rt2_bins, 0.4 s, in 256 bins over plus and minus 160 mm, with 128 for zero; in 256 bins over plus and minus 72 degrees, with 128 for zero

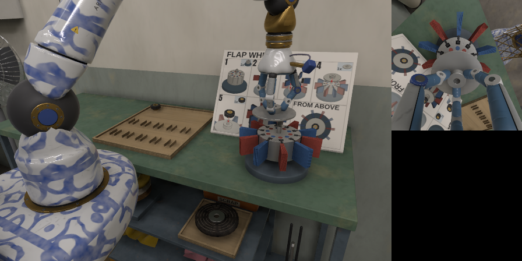R 450 -328 169, 0 -2 -100, -47 88 -2, 29, tips 0 -22 146, 19 11 146, -20 11 146. Base. Camera -208 -443 411, 80 42 -43, 45 -89 -5

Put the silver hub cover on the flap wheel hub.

0 120 115 124 128 128 128 230 128 128 128 128 128 128 128 128 128 128 128 128
